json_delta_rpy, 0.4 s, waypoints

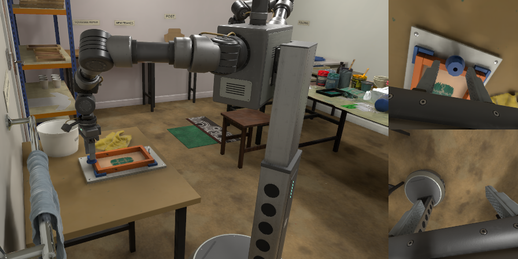R 327 -481 341, 0 0 -100, 0 -100 0, 110. L 540 401 76, 0 0 -100, 89 -45 0, 48. Base. Camera -337 1177 643, 44 -82 -37, -87 -49 4

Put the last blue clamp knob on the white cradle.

{"right": {"position": {"x": -0.5, "y": 0.4, "z": 0.3}}, "left": {"position": {"x": -27.8, "y": 66.1, "z": 13.5}, "rotation": {"roll": -5.1, "pitch": 2.5, "yaw": 36.7}}}
